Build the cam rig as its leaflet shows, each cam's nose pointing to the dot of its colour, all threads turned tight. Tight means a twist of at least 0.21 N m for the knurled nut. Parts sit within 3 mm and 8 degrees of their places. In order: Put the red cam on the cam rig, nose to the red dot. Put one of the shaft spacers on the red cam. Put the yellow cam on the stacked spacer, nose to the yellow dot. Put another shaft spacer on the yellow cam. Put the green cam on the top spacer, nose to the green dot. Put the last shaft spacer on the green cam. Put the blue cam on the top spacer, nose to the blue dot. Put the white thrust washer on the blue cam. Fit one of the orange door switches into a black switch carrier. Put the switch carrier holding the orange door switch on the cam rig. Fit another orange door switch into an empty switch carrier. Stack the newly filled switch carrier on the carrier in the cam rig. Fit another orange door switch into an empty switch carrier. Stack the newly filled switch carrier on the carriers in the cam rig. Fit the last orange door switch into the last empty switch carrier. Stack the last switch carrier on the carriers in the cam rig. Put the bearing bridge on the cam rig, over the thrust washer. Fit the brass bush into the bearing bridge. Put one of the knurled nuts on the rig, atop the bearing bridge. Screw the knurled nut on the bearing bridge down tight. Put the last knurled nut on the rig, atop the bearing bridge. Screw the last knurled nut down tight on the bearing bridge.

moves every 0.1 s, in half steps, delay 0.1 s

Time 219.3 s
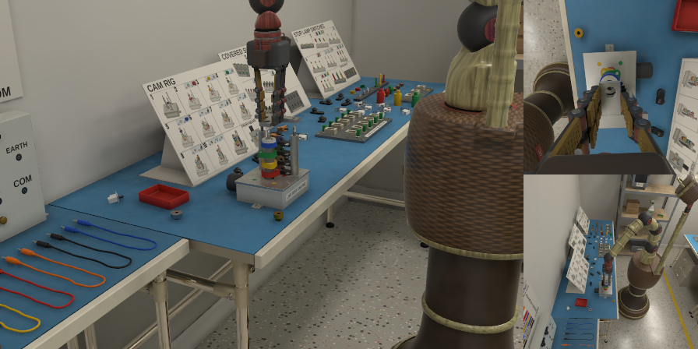C520 R500598612500600500413500549030e579459616

hold
hold
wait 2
R505500503
R505504503
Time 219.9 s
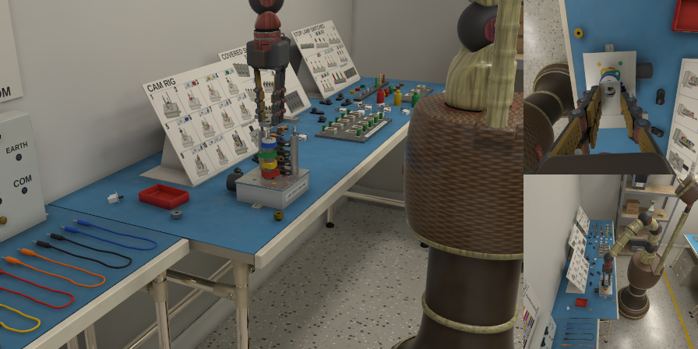C520 R500598612500600500413500549030e579460615

R505508503
R505512503
R504520501
R502524501
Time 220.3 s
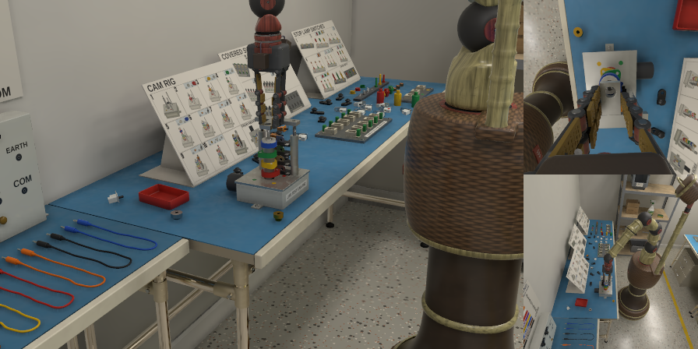C520 R501601612500600500413500549030e577461615

R502516500
R502504500
R504498501
R505498503
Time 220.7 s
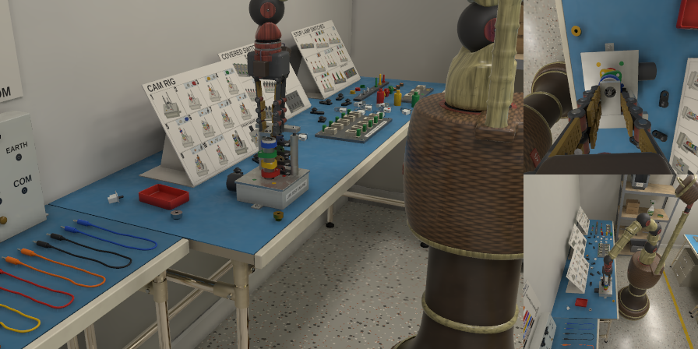C520 R501604612500600500413500549030e576462615

R503498503
R500496502
R500498502
R502502500
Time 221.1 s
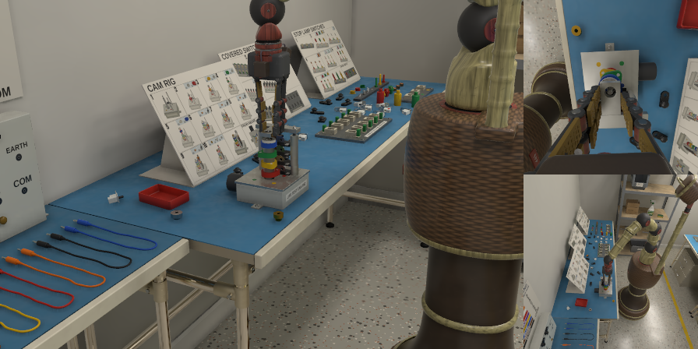C520 R501605612500600500413500549030e576462615

R502506501
R502508501
R502504501
R502500501
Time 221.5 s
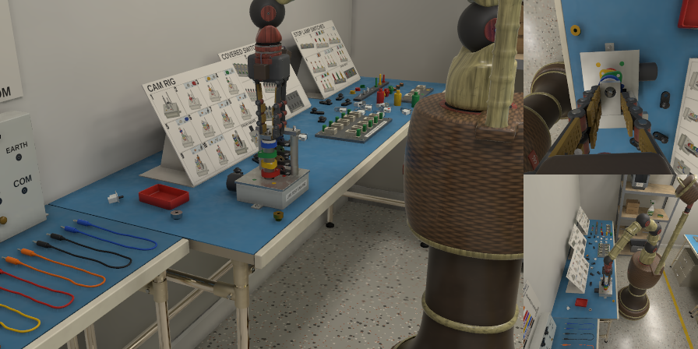C520 R501607612500600500413500549030e575463615

hold
hold
R502496501500500500510
R502496501500500500508
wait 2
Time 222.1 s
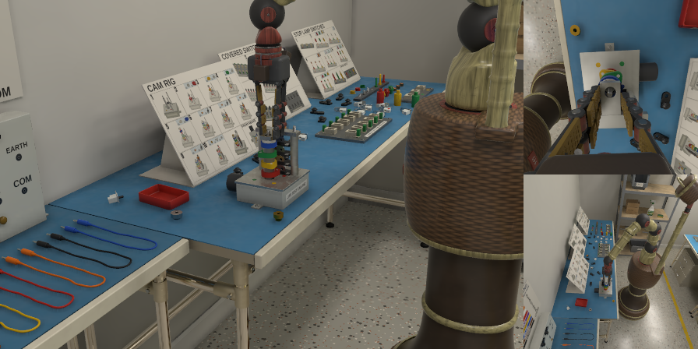C520 R501607612500600500413500549033e574463615

hold
hold
R504492501
R504482501
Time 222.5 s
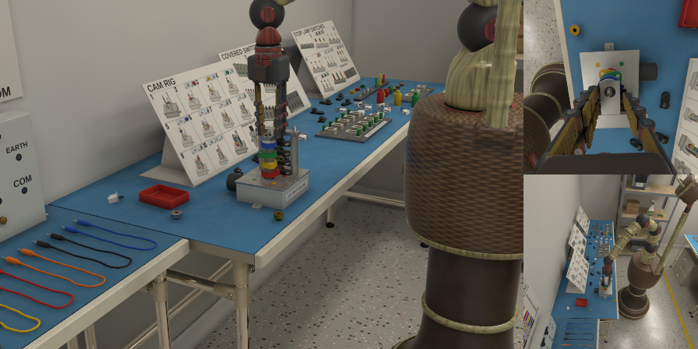C520 R501607612500600500413500549038e575463615

R503468497
R502458491
R503462470500498502500
R506478436500496500500
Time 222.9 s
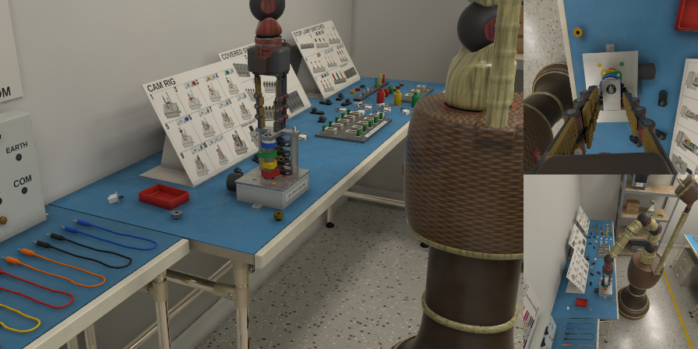C520 R501600610499600500413500549038e579460615

R510508400500494500500
R510540378500494500500
R512572377500494500500
R511594392498494500500
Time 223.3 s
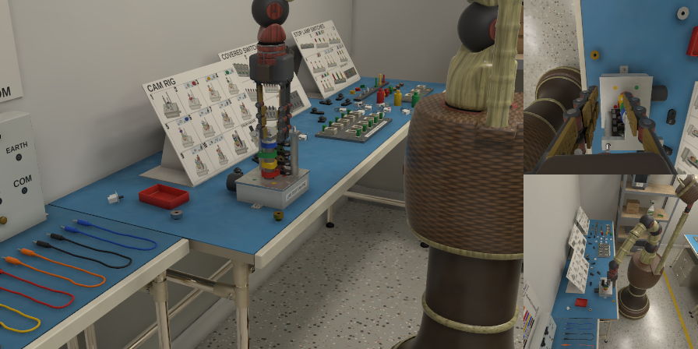C520 R502607587500600501411499546038e575464604

R509604421498494500500
R507606457
R504590484
R504560499
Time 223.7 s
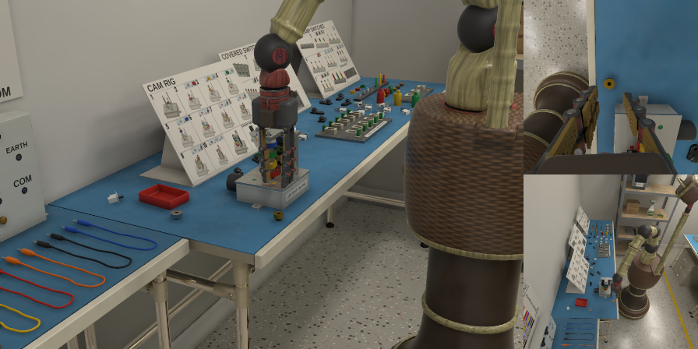C520 R503628575501600501410500543038e564476595

R503530503
R502508501
hold
hold
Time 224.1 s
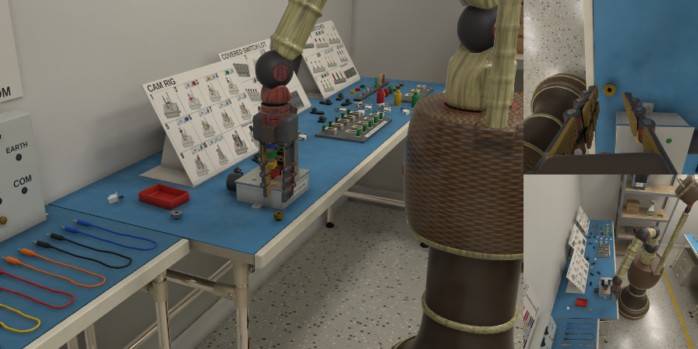C520 R503633575500600500410500543038e562479594

hold
R502510501
R502524501
R504544501
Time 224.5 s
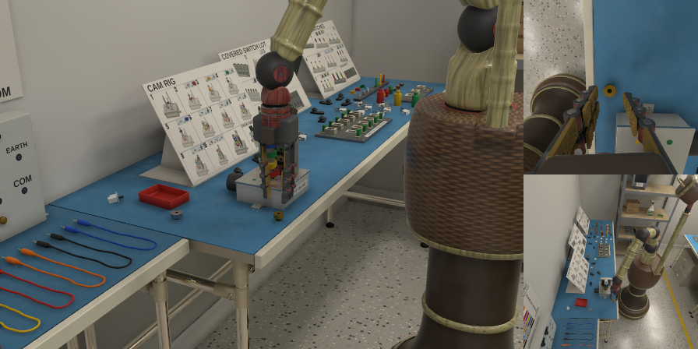C520 R503635575500600500410500543038e561480594

R504552499
R506542500
R502520501
R502504501
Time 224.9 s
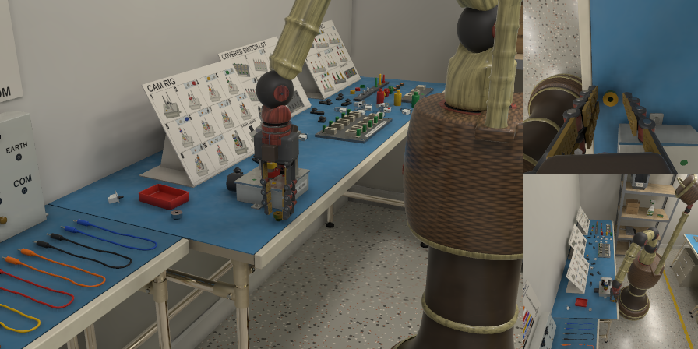C520 R503644575500600500410500543038e557486593

hold
hold
hold
R502496500500500500476
hold
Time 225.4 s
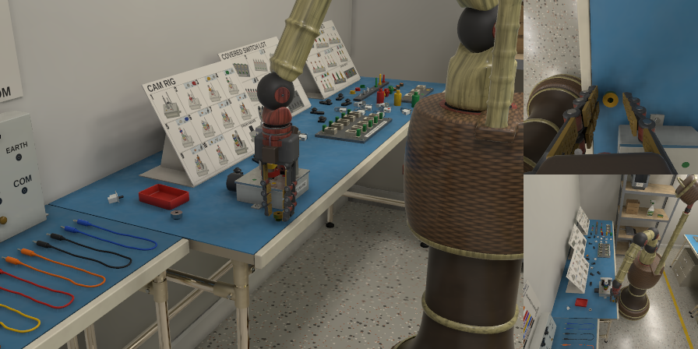C520 R503645575500600500410500543038e557486592

hold
hold
hold
hold
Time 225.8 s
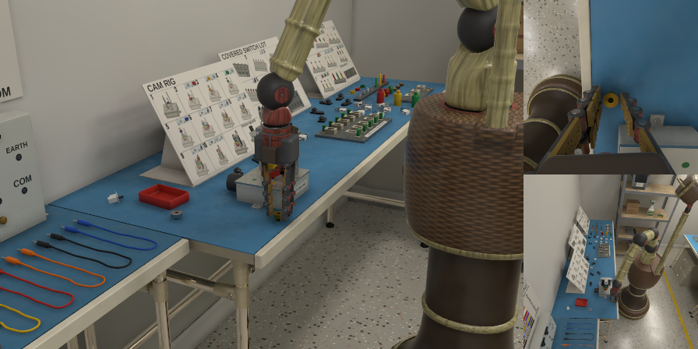C520 R503644575500600500410500543023e557486592

R502496501
hold
R502494501
R502482501
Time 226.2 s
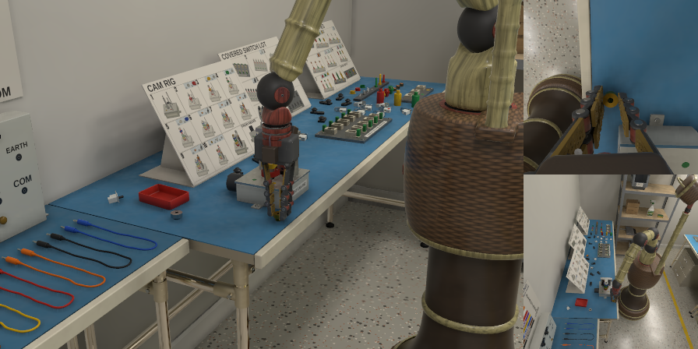C520 R503644575500600500410500543022e557486593

R502464501
R502436500
R502410501
R500392500
